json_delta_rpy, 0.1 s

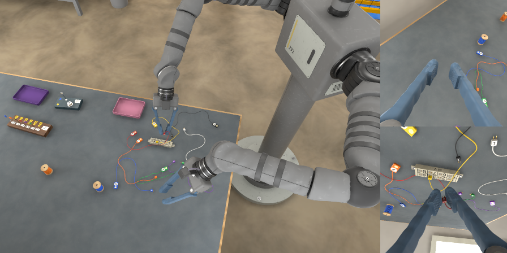R 666 12 81, 25 46 -85, -96 23 -15, 7. L 731 318 186, 77 0 -64, 0 -100 0, 22. Camera 730 610 1016, -16 -52 -84, -95 31 -2

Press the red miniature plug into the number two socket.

{"right": {"position": {"x": 0.5, "y": -0.6, "z": -3.2}, "rotation": {"roll": 0.3, "pitch": 1.7, "yaw": -3.6}}}
